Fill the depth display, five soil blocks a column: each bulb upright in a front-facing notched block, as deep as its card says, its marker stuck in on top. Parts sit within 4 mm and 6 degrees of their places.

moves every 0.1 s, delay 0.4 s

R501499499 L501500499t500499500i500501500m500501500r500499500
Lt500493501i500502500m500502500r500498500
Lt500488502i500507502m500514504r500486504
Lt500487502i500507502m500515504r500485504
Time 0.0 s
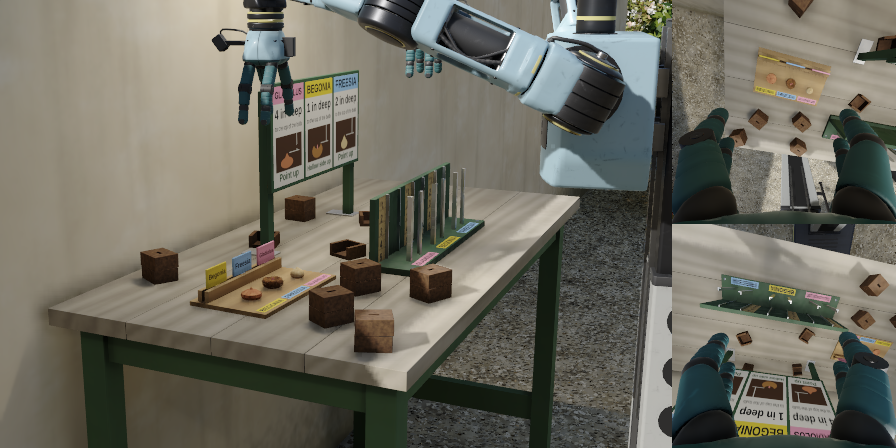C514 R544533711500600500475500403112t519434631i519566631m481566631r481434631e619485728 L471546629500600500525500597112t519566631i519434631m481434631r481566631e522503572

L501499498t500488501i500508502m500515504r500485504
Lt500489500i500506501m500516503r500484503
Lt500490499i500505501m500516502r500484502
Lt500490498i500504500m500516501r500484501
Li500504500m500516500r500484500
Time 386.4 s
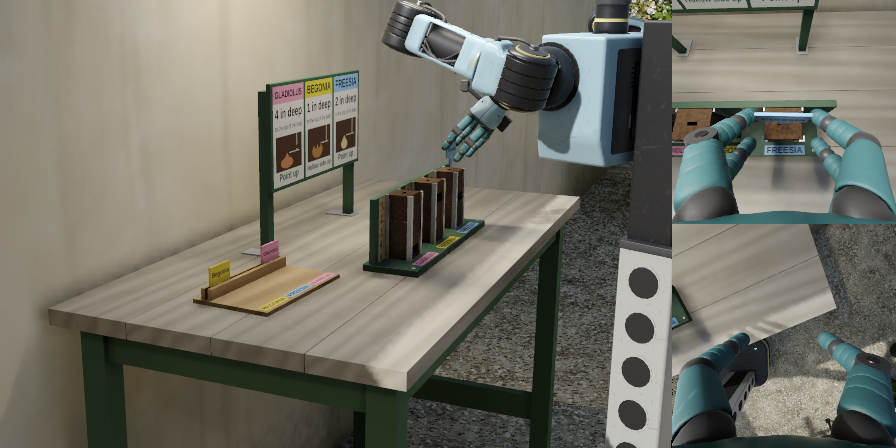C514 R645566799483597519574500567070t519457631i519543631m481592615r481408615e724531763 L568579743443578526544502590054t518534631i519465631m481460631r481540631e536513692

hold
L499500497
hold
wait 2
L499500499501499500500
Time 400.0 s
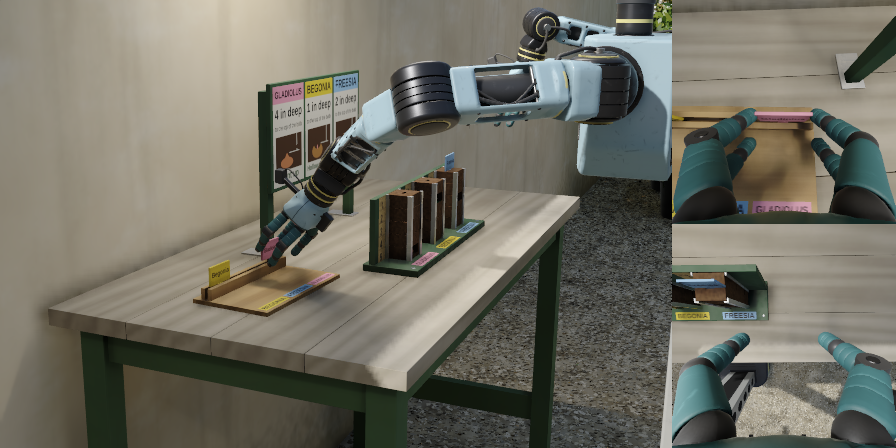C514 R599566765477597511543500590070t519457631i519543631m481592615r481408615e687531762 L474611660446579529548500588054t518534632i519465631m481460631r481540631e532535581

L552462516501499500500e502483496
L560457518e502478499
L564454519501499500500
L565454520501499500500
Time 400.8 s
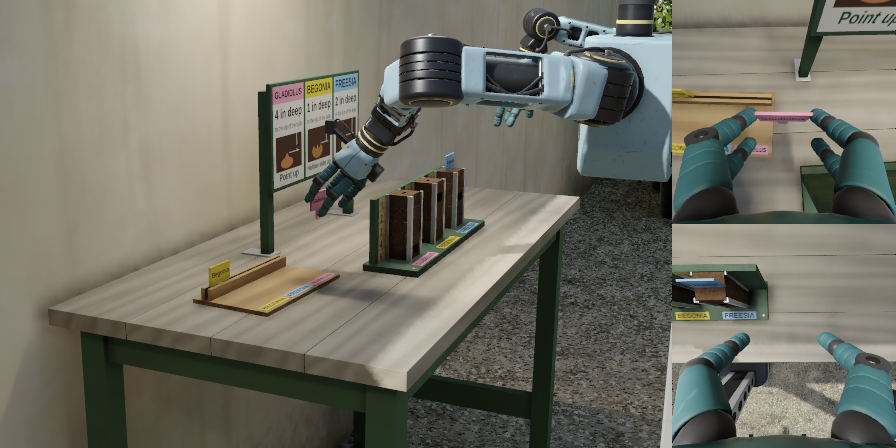C514 R600566765477597511543500590070t519457631i519543631m481592615r481408615e687531762 L502586668445578530547499588054t518534632i519465631m481460631r481540631e534524577

L558493518501499500500e497488541
L544500513
L530502508
L516506503
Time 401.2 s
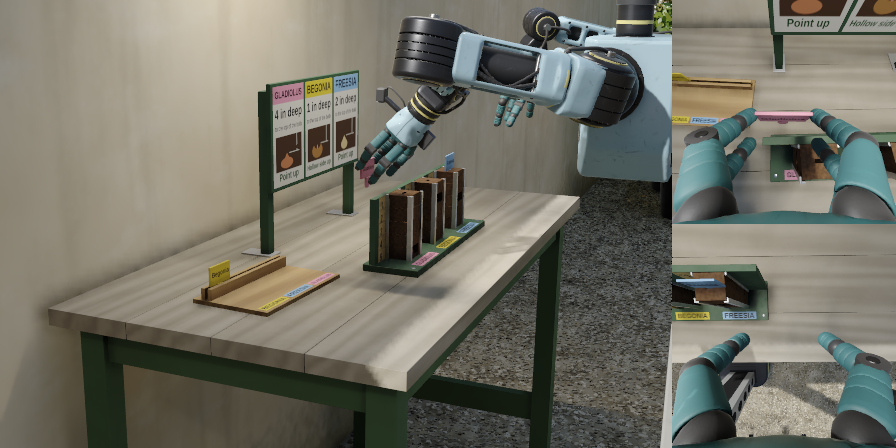C514 R600566765477597511543500590070t519457631i519543631m481592615r481408615e687531762 L522576674444577529545499589054t518534632i519465631m481460631r481540631e533519584

L507508500
L502508499
L501506499
L500504499
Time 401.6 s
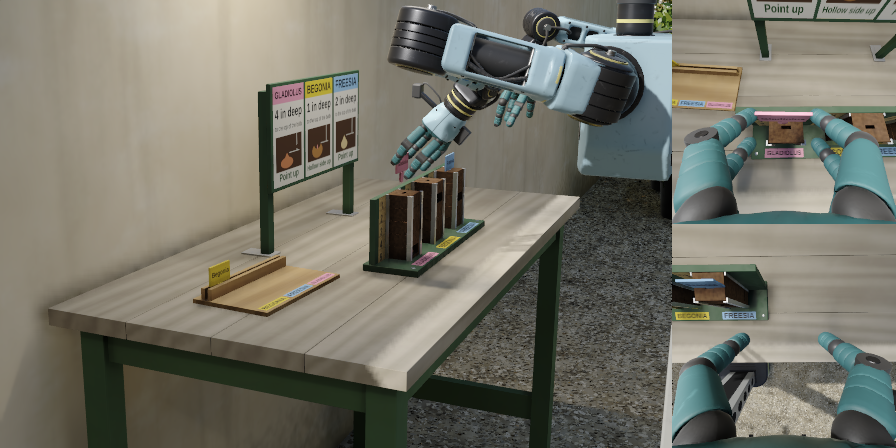C514 R600566765477597511543500590070t519457631i519543631m481592615r481408615e687531762 L537575679443577529544498590054t518534632i519465631m481460631r481540631e532515597

hold
hold
hold
hold
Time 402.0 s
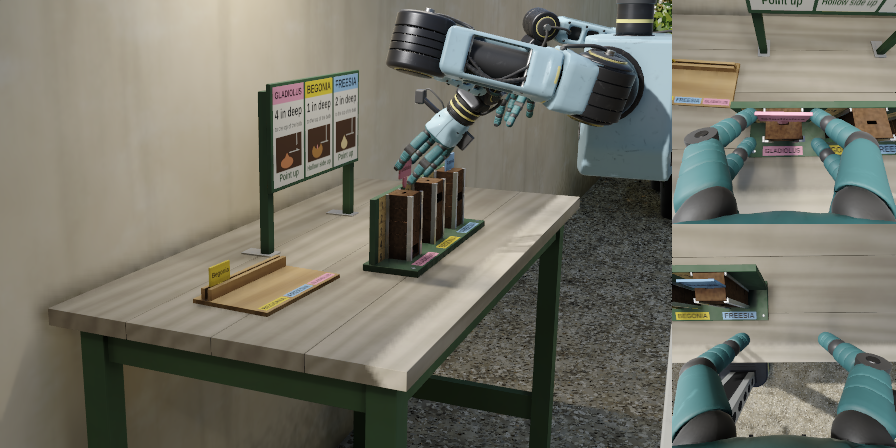C514 R599566765477597511543500590070t519457631i519543631m481592615r481408615e687531762 L538578679444577530544498590054t518534632i519465631m481460631r481540631e532517598

hold
hold
L501500498
hold
hold
L500499498
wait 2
L500501500500499499500
L500502501501498498500
L500504501
L500504500
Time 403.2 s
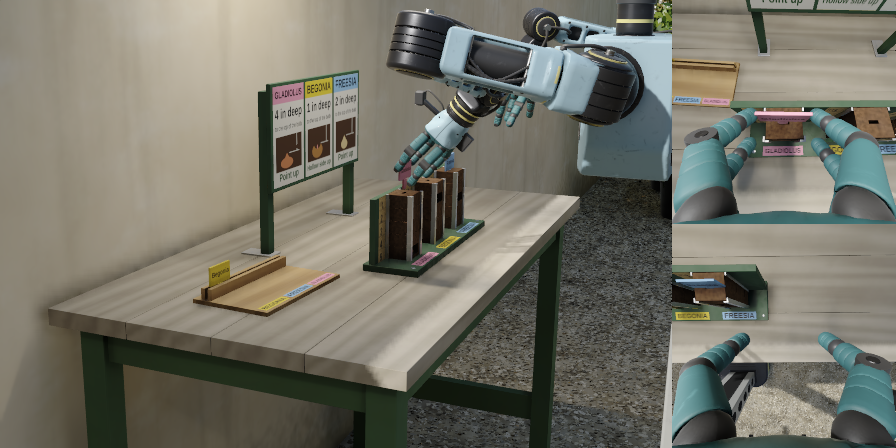C514 R600566765477597511543500590070t519457631i519543631m481592615r481408615e687531762 L538578679444577530544498590054t518534632i519465631m481460631r481540631e532517598

L500505499
L500505498
L501506498
L501505498
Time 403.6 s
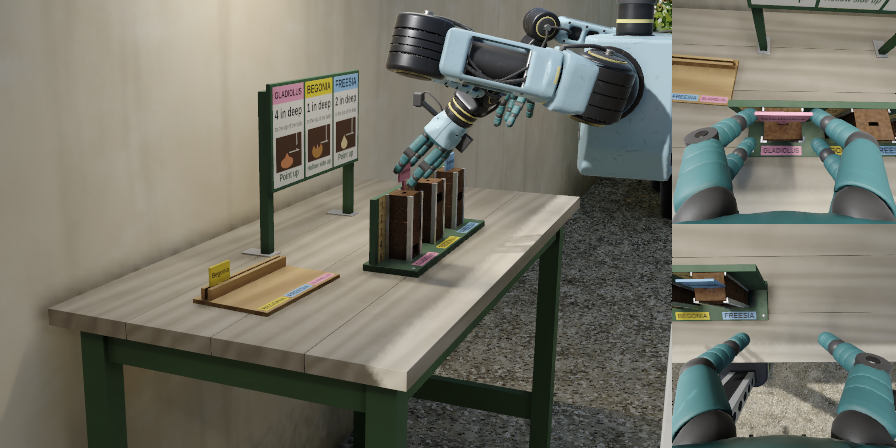C514 R600566765477597511543500590070t519457631i519543631m481592615r481408615e687531762 L537580680445578529543497590054t518534632i519465631m481460631r481540631e532518599

L501503499
hold
hold
hold
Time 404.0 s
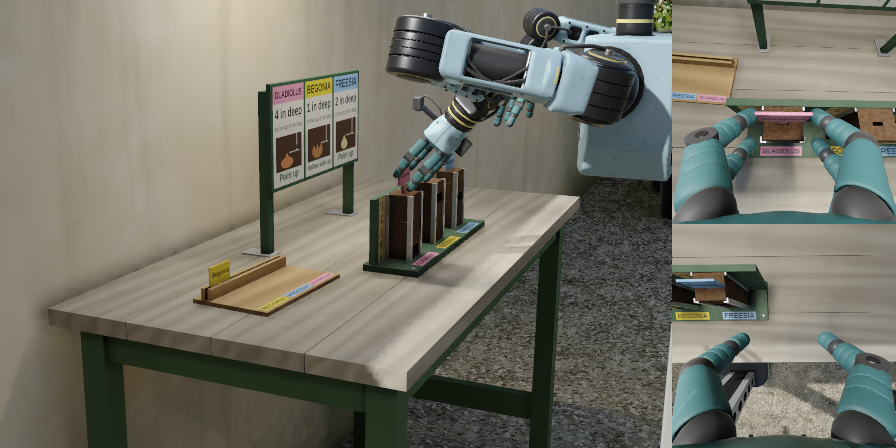C514 R600566765477597511543500590070t519457631i519543631m481592615r481408615e687531762 L537581680445578529543496590054t518534632i519465631m481460631r481540631e532519599

L500502498
L500505498
L500507498501500499500
L501508499
L501507499
L501505499
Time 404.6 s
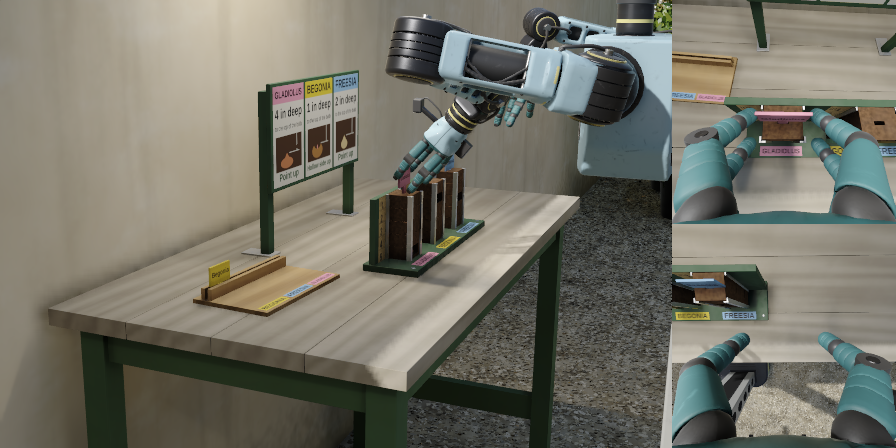C514 R600566765477597511543500590070t519457631i519543631m481592615r481408615e687531762 L537582680445578529543497590054t518534632i519465631m481460631r481540631e531519599

hold
hold
hold
Lt500515499i500489500
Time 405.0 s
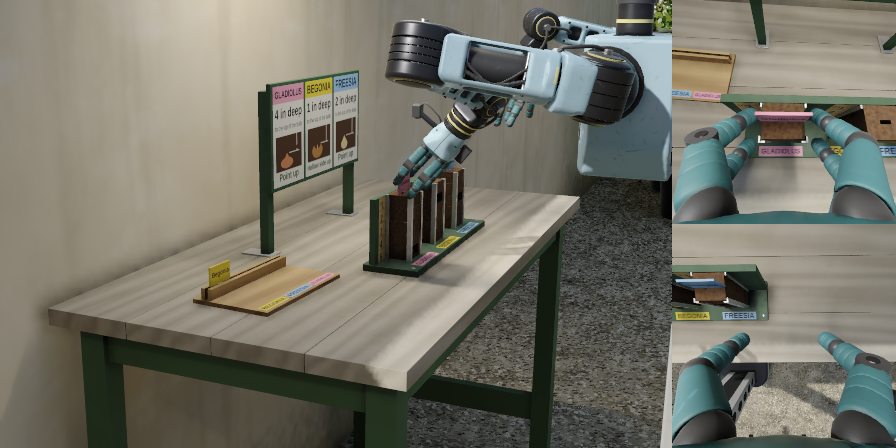C514 R600566765477597511543500590070t519457631i519543631m481592615r481408615e687531762 L537585680445578530543496590054t518534632i519465631m481460631r481540631e531521599

Lt500524497i500485499
Lt500526497
L500500499t500506499i500493499
Lt500491501i500502500
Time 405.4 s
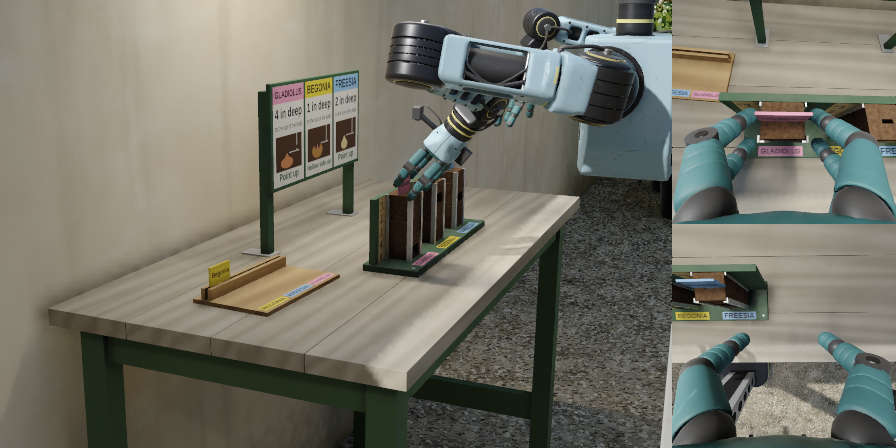C514 R600566765477597511543500590070t519457631i519543631m481592615r481408615e687531762 L537585680445578530543496590054t518535632i519465631m481460631r481540631e531521599

Lt500486502i500505501
Lt500490501
hold
hold
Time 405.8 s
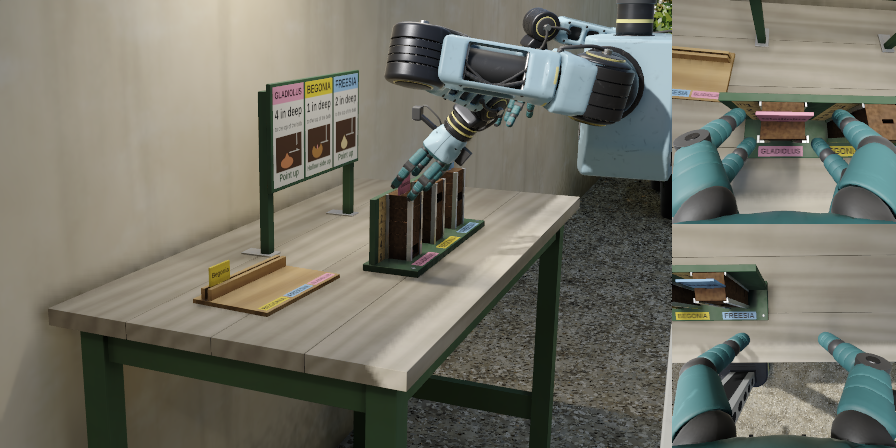C514 R600566765477597511543500590070t519457631i519543631m481592615r481408615e687531762 L537585680445578530543495590090t518558630i519452631m481460631r481540631e531521599

Li500501500
hold
hold
L501494499t500499500i500502500m500503500r500497500
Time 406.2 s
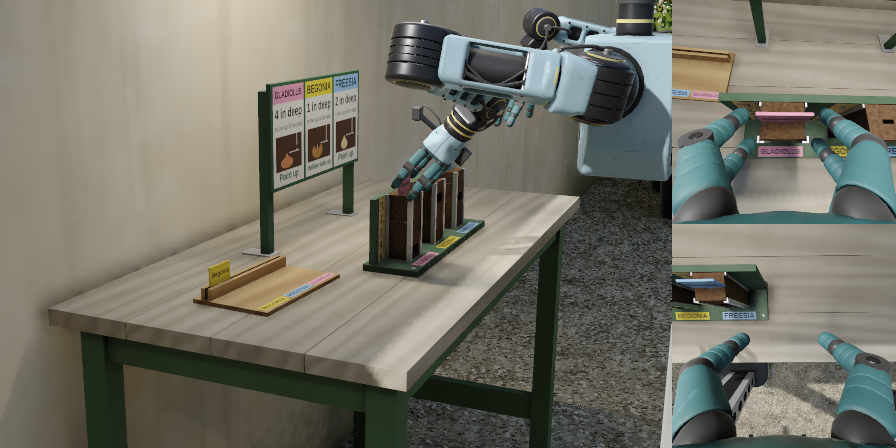C514 R600566765477597511543500590070t519457631i519543631m481592615r481408615e687531762 L537586680445578530543495590071t518543631i519457631m481460631r481540631e531521599

L501487497t500494499i500509499m500510499r500490499
L499480488t500498500i500503500m500503500r500497500
L496477476500501501500t500492499i500511499m500509499r500491499
L489483457t500501500i500498500m500494500r500506500
L480491442499501501500t500501500m500494500e514500427
L464497437e523507416
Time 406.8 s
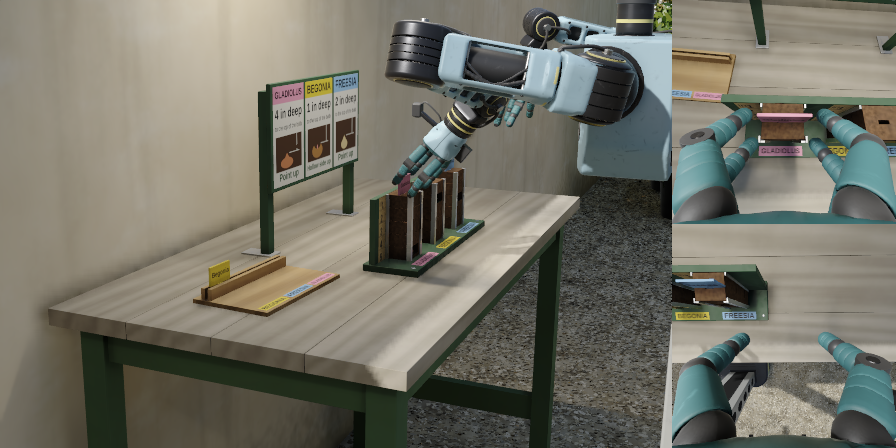C514 R600566765477597511543500590070t519457631i519543631m481592615r481408615e687531762 L537583679445578530543495590064t518540631i519461631m481465631r481535631e531520599

L450499441498501500500
L440500447
L436500451498501500500
L434500453
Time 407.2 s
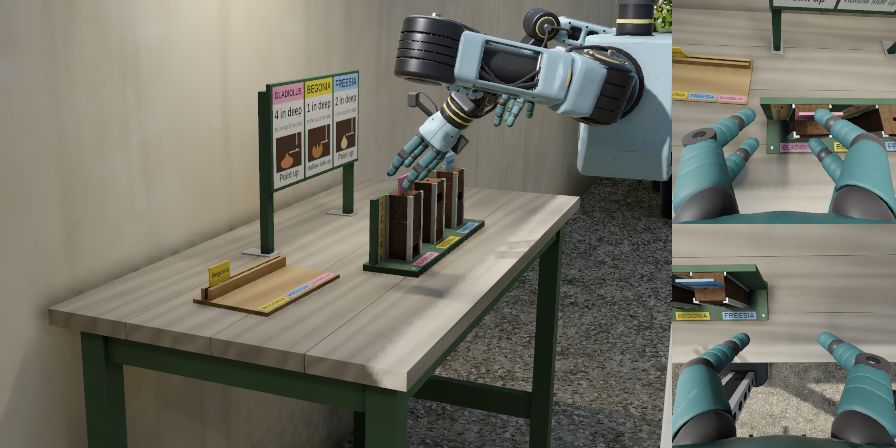C514 R600566765476597511543500590070t519457631i519543631m481592615r481408615e687531762 L532578665445578530544496590062t518540631i519462631m481462631r481538631e533518583

L434501455499501501500
L433505457
L432512460499501502500
L432522466
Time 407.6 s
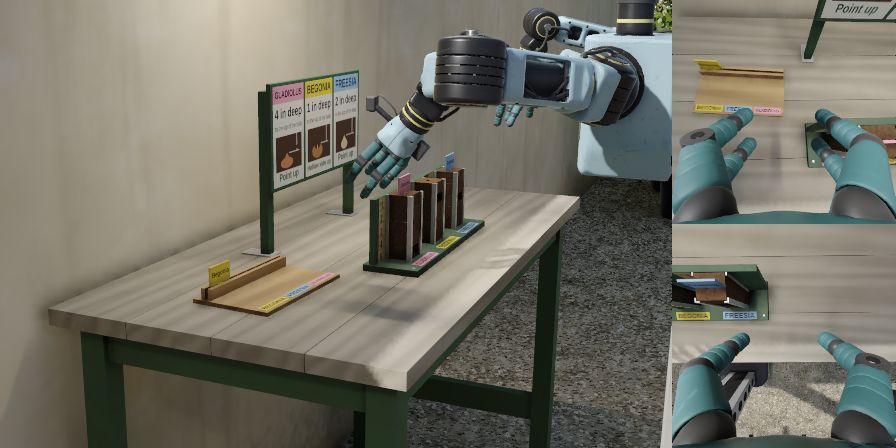C514 R599566764476597511543500590070t519457631i519543631m481592615r481408615e687530762 L512578647446579530546497589064t518540631i519460631m481460631r481540631e544524557

L434531472e488500513
L437540480499500501500e481500520
L440545486e475502529
L448544491
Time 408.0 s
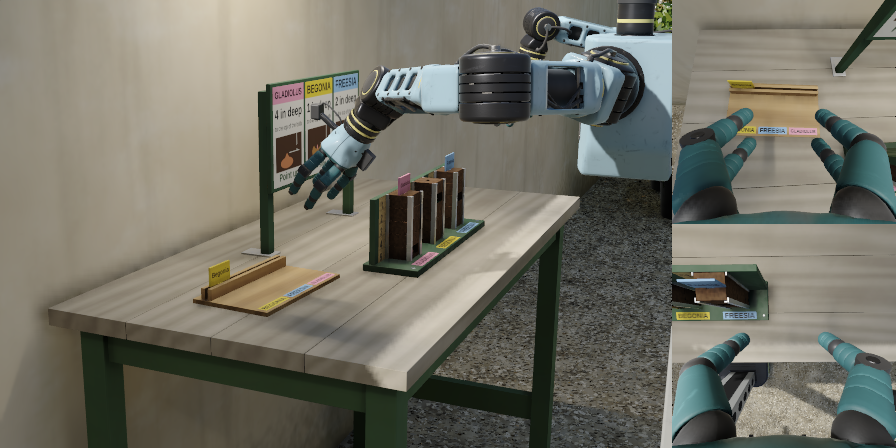C514 R600566764476597511543500590070t519457631i519543631m481592615r481408615e687530762 L488581633446579530547498588064t518540631i519460631m481460631r481540631e551528548

L457538494
L469527496500500502500
L481519498
L491513499
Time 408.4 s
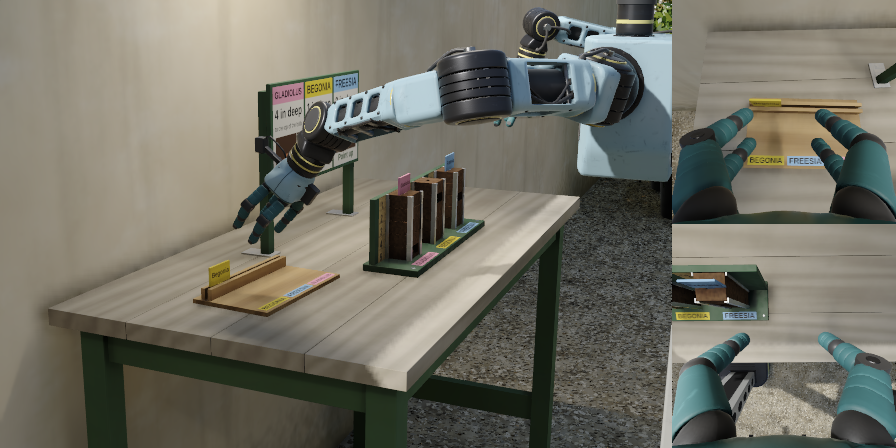C514 R599566764477597511543500590070t519457631i519543631m481592615r481408615e687531762 L463597626447579529547499588064t518540631i519460631m481460631r481540631e544529557

L497511501
L500508501
L501506501
hold
